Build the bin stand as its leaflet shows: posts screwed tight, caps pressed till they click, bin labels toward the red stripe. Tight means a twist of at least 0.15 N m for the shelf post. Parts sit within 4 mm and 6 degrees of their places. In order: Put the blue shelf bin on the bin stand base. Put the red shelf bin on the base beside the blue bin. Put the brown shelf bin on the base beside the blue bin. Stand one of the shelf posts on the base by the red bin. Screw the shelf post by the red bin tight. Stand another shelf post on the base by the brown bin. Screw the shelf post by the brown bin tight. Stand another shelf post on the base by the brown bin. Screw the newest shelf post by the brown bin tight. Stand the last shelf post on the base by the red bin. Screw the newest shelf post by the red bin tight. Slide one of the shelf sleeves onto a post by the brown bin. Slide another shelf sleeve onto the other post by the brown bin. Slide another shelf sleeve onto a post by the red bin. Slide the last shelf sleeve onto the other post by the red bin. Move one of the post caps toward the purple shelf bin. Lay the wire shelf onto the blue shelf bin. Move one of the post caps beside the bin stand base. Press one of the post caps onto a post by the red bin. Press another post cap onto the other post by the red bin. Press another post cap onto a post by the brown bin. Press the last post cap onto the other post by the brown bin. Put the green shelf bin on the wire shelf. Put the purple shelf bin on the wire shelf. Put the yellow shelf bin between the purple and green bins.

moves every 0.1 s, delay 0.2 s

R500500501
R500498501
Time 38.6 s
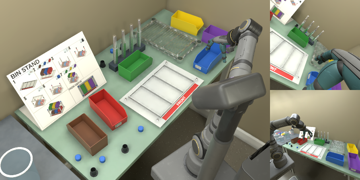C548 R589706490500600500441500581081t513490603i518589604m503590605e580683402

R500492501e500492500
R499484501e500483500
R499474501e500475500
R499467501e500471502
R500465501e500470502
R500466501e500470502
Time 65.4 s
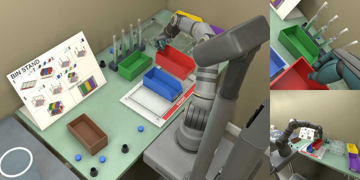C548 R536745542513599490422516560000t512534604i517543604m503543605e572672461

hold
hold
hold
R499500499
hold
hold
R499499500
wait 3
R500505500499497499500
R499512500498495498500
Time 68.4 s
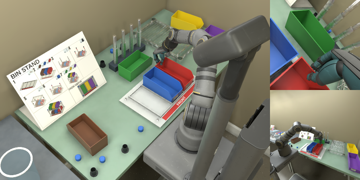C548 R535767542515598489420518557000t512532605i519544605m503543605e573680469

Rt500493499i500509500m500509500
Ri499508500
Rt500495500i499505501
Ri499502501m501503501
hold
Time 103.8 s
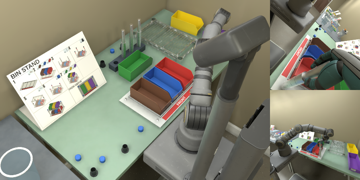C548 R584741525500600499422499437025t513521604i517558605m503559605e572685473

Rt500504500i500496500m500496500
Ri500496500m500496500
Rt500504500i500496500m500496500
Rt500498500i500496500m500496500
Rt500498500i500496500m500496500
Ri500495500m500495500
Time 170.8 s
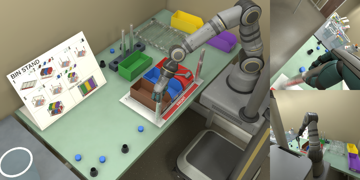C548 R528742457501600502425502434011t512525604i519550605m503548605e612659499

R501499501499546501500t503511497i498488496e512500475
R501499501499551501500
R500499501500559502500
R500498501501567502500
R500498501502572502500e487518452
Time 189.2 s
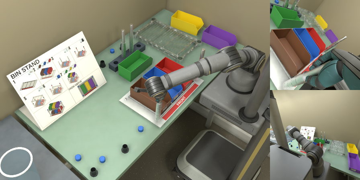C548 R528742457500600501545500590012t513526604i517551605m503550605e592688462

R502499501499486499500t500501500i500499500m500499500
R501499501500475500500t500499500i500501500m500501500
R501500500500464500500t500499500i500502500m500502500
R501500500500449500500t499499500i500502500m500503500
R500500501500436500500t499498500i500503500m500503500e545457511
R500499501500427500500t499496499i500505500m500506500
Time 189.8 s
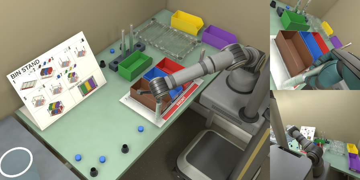C548 R529742457500600500526500596015t514524605i518552605m503551605e596684462

R500499501500423500500t499496500
R501499500500422500500
R501500499500421500500t500499500
R502500498500422500500
R503500499500424500500t500501500
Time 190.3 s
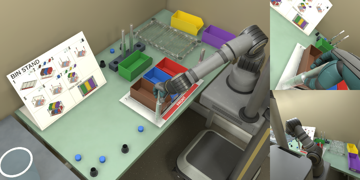C548 R528742458500600500441500581025t513520605i518558605m503558605e612667470

R502500499499432500500
R501499500499441501500
R500498501499448502500e497495530
R499497502499452502500
R499497502499453502500e487500528
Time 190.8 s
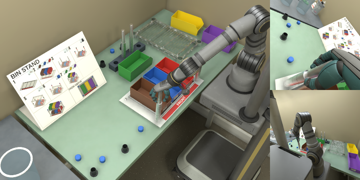C548 R529743457503600500400503498025t513520605i518558605m503558605e618659488

R499497502499453502500
R499497501499450502500
R499497500498441501500
R499497499498432501500
R499497500497426501500
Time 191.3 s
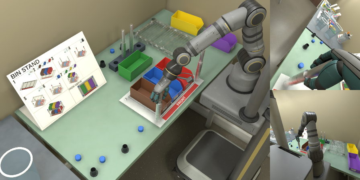C548 R529743457502600502420502440025t513521605i518558605m503558605e613659497

R499497500497423500500
R500498502498422500500
R500499503498422500500
R500500503499423500500
R500501503499423500500
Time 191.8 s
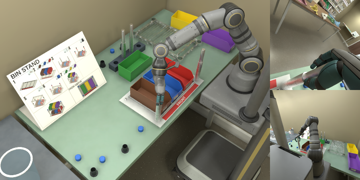C548 R529742456500600501502501400025t513521605i518558605m503558605e595668505

R500501503500423500500
R501501502500430499500
R501500502500450499500
hold
hold
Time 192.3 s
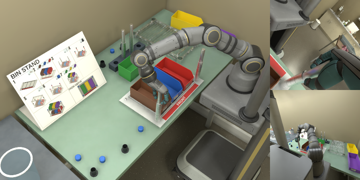C548 R529742457500600500586500450025t513521605i518558605m503558605e577688497

hold
hold
hold
hold
Rt500501500i500499500
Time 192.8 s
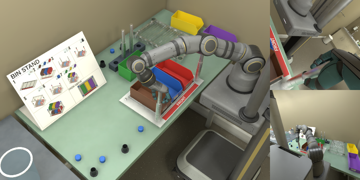C548 R529742457501600500596499472025t513521605i518558605m503558605e575694492

Rt500505500i500495500m500496500
hold
Rt500505500i500495500m500496500
Rt500501500i500495500m500496500
Ri500495500m500496501
Rt500499500i500499500m500496501
Rm500495500
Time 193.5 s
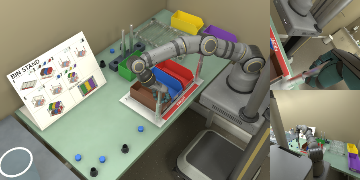C548 R529742457501600500596499472016t513524605i518553606m503554605e575694492

Rm500494499
Rm500494500
Rt500505499i500496499m500499499
Rt501510497i500494498m500498498
Rt501514496i499491497m501497497
R500500501500516501500t501511497i499493498
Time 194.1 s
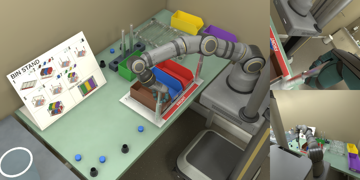C548 R529742457501600500596499472014t513524605i518551606m503548606e575694492

R501500501500538501500
R501499501500558501500t501509498
R501499501500570500500t501510498e535449535
R500499501500575500500t501511497i500492497
R500499501499577500500t502513496m500496498
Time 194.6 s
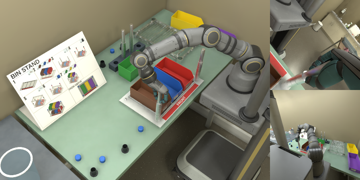C548 R529742457499600500579501439012t513525604i518551605m504548605e577687498

R500499502499577500500t502515495i499492497
R500499502499577500500m500496498
R500499502499576500500
R501500502499576500500t503515496
R501499502499570501500
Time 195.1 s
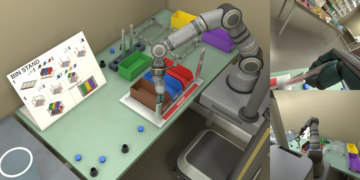C548 R529742457500600501489501401012t512525604i518550605m504548605e596668505

R501500502500561501500
R501500502500553501500e530490476
R501499501500548501500
R501499501499546501500e519496475
R501499500499544501500
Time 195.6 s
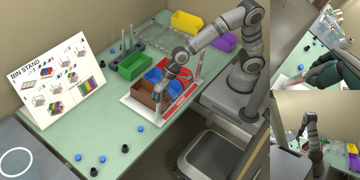C548 R529743457501600501417501444011t512526604i517551605m503549605e613659498

R501499500500545501500t503512497i500489497m500494498e510501473
R500499500500553501500
R500499501501561501500
R500499501502569502500
R500499501502574502500
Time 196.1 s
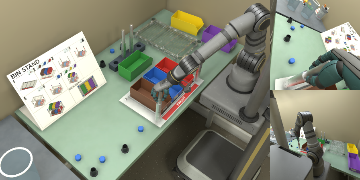C548 R529742457502600499400502504011t512527604i518552606m503549605e618658489

R500499501502576502500
R500499501502576501500e472538447
R501499500502576500500
R501499500501576500500t503514495i499492496m501496498
R501499500501576500500
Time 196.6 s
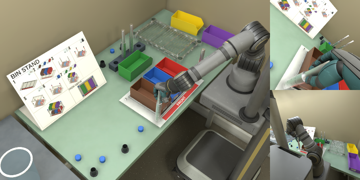C548 R529742458500600499448501586011t512525605i518550605m503547605e612666471

R501499500501573499500
R501499500501555499500
hold
R501499501500514499500
hold
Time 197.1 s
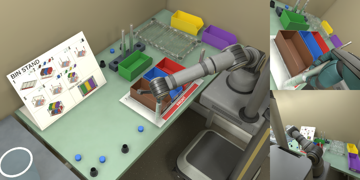C548 R529742457499600500537500593011t512526604i518551605m504549605e595685461

hold
Rt504511497i499492498
Rt503507498i499495499m500497499
R500499501500495500500t501503500i500498500m500499500
R500500501500488500500t499500500i500500499m500501500
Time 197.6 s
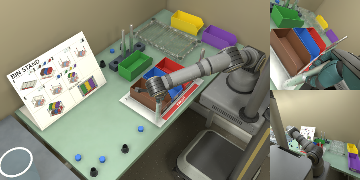C548 R529742457500600500544500590012t513525604i518551605m504548605e593688462

R500500501500477500500t499499500i500501500m500501500
R500500501500466500500t499498500i500502500m500502500
R500500501500452500500t500498500i500502500m500503500
R500499501501439500500t500495500i500505500m500507500
R500499501501430500500t500494500i500507500m500513500
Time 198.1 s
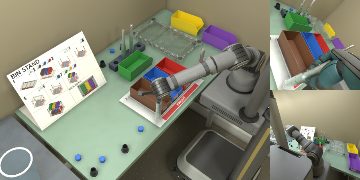C548 R529743457500600500521500598016t513523605i519553605m504550606e597684461

R500499501501425500500m500509500
R501499500500423500500i499504500
R501500500500423500500t500499500
R502500499500423500500
R502500500500424500500
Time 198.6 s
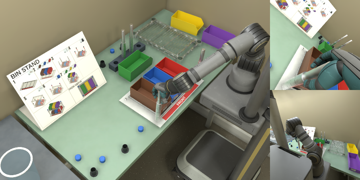C548 R528742457500600500433500575031t512517605i518560605m504561606e612667470

R502499500500432500500
R501498501499442501500
R499498502499450501500
R498498503499455501500e492498527
R498498503499456501500
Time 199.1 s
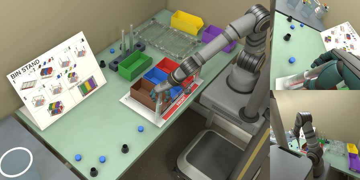C548 R529743457501600501400501491031t512517605i518561605m504561606e618659487

R498497503499456501500
R498497501499454501500
R499497500498445500500e471509523
R498498499498440500500
R498501499497451500500
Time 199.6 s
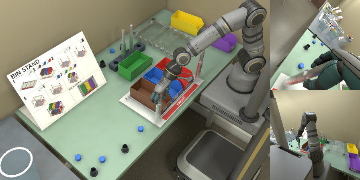C548 R529743457500600503423502436031t512517605i518561605m504561606e614659496

R498505498
R499508498
R499508498
R499505499
hold
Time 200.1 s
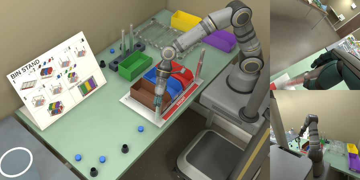C548 R529745456499600501463501407031t512517605i518561605m504561606e603663502

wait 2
R500501501t500506500i500495500m500494500
hold
Rt500506500i500495500
Rt500500499i500494500m500494500
Ri500495500m500494500
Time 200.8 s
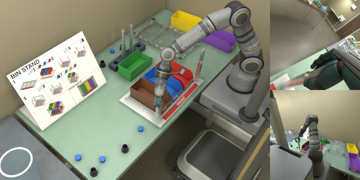C548 R528746456499600500463500407026t512519605i518558605m504557606e602664502

Ri500494500m500494500
Ri500494500m500494500
Ri500494500m500494500
Ri500494500m500494500
Ri500494499m500494499
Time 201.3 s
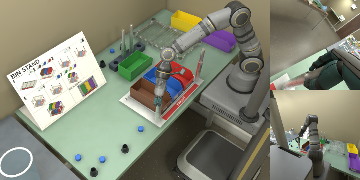C548 R528746456499600500463500407019t512518604i518550606m504549606e602664502

Rt501507499i500496498m500498498
Rt501509499m500498498
hold
Rt501510499i500496499m500496499
R500503501500502499500t501511498i499494498m500495498
R500507502500506500500t501512498
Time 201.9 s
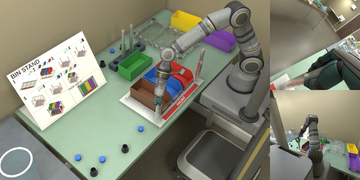C548 R528746456499600500463500407014t512519604i518546605m503546605e602664502

R499509502500517500500t501513497i499493498
R499510503500534500500t501514497
R498510504500547499500t501516496i500493497m501495498
R499510504500552499500t502516496i500491496m501494498
R499510504499551499500t502517496i499491496
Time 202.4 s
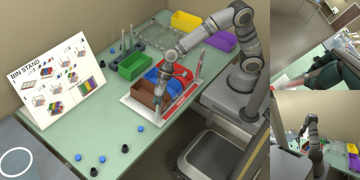C548 R528746455499600501445500416013t512519605i517544605m503546605e604662501

R500510504499548500500t502518495m500493497
R500510504499545500500t502519495i498490496
R501510504499544499500t502520494i499489495m500492496
R501510504499549499500
R501510505500555500500t503522493i500488494
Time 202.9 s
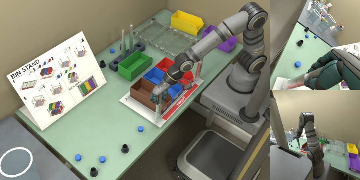C548 R527746456500600501406500467013t512520604i517544605m503546605e614659492

R501509506501560501500e509515446
R502509506501563501500t503524492i499486493m501491496
R502509505501559501500
R503509504500555501500t504525492e489523462
R503509504500550500500e483522473
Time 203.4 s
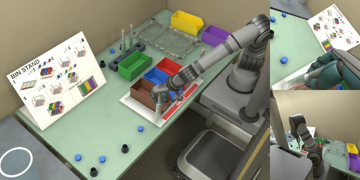C548 R527746457500600500408500538012t511520604i518544604m503546605e618662476

R504509504500548500500e479522477
R504509504500547500500
R505509503501547500500
R505509503500547499500
R506509503500547499500
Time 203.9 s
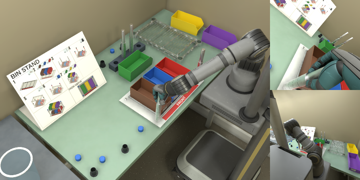C548 R527746458499600500450500587012t507520604i517543604m503547605e612670465

R507509502500547499500
R507509501500547499500
R507508500500547499500
R506508499500545499500
R506508498500534499500
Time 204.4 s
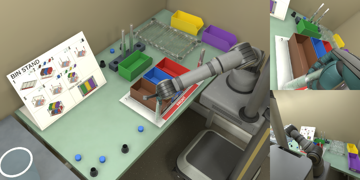C548 R528746459499600500509500600011t503520603i517542604m503546605e602681459

hold
R503508498499510500500
hold
hold
hold
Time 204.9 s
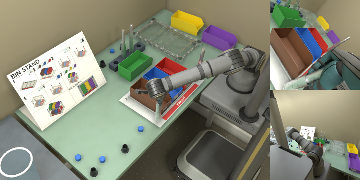C548 R529746459499600501543499590009t501522603i517542604m503545604e594689459

R501504499500500500500t511519496i499490496m501493498
R501500501t504507499i500496498m500497499
R500498501t500499500i501500500m500501500
R500497501500498501500t500499500i501501500
R500493501500489501500t500498500i500502500m500503500
R501488501500477501500t501498500i500503500m500503500
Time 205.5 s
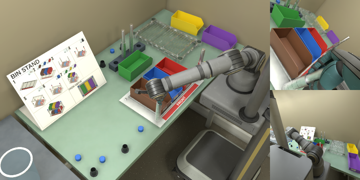C548 R529746459500600502543499590011t500520603i517542604m503545604e594689459

R501485501500468500500t502495500i500507500m500507500
R501484502500465500500t508491501i500518501m500514501
R501488501500473500500t512490501i500517501m500514501
Rt510496502
Rt506502501m500505500
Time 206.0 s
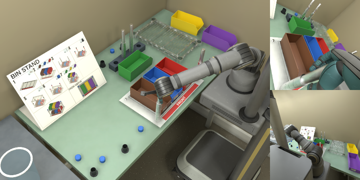C548 R529742459499600501512499599029t504514603i517554605m503555605e600682460

Rt502505500
Rt501505500
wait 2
R500500502
R500495502
R500486502
R500472502
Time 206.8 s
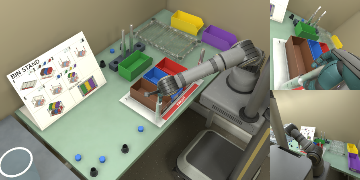C548 R529740459499600501502499600035t512515604i517563605m503563605e604678460

R500457502
R500447510500498500500
R499443523500495500500
R498449543500491500500
R497462561500487500500
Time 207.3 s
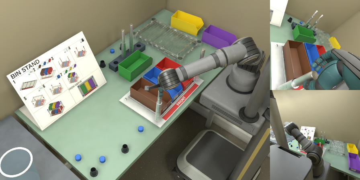C548 R529730460499600501502499600035t512515605i517563605m503563605e604676462

R497477574500484500500
R496488580500482500500
R497494583500482500500
R496498584500481500500
R496499584500481500500
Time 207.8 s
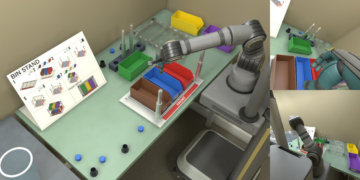C548 R528715481499600501486499599035t513515605i517563605m503563605e611665475

R496500584500481500500
R497500583500481500500
R497500584500482500500
R497500584500482500500
R497500584500482500500
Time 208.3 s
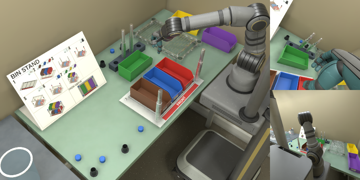C548 R526715513499600500461500592035t513515605i517563605m503563605e617658490

R496499584500481501500
R496499584501481501500
R496499585501481501500
R496499585501482501500
R495500585501482501500
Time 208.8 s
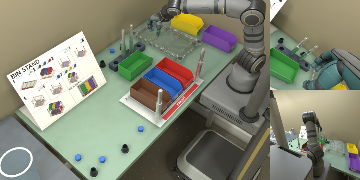C548 R525715545500600499439501579035t513515605i517563605m503563605e615658497

R495500585500481501500
R495501582500481501500
R496501578500482501500
R497501570500484501500
R497501560500486501500
